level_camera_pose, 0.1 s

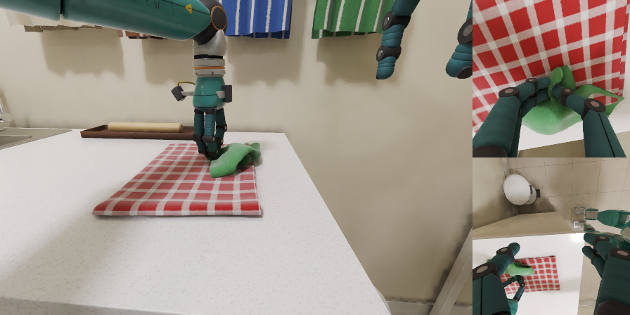R 180 -19 217, 0 100 1, -10 1 -99, 100, tips 0 -59 145, 12 58 147, -12 58 147. L -47 135 417, 2 100 4, 34 -4 94, 1, tips 0 9 143, 12 -9 145, -12 -10 145. Base. Head 6 20. Camera 1077, 0 34 94, 100 0 0
R545495304500600501490501401100t500500500i500500500m500500500 L488534354502600504534496594001t500500500i500500500m500500500 B500500500 E500500

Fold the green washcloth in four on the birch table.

Rt500501500 L488533354502600504534496594000t500491496i500508497m500508497
